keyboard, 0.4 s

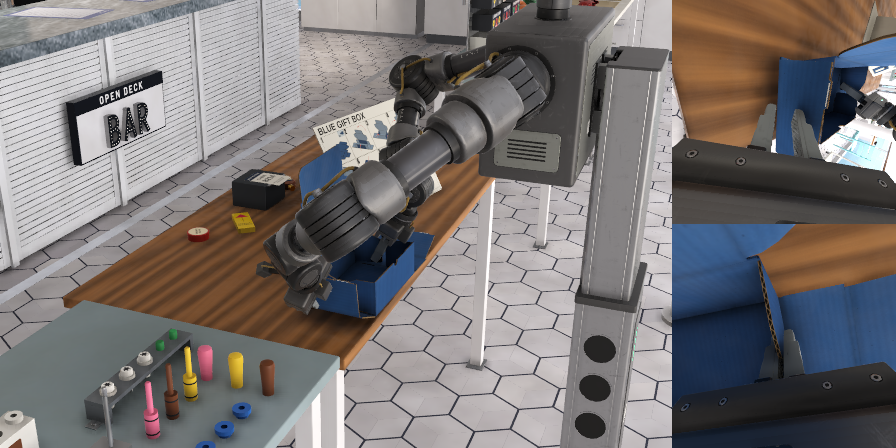R 93 896 1943, -41 90 17, 39 0 92, 3. L -46 840 1622, 15 69 70, 45 -68 57, 21. Base. Camera 924, 0 39 92, 100 1 0

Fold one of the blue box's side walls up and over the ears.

R> x3 L> d20 r15 w50 i2 j5 z49
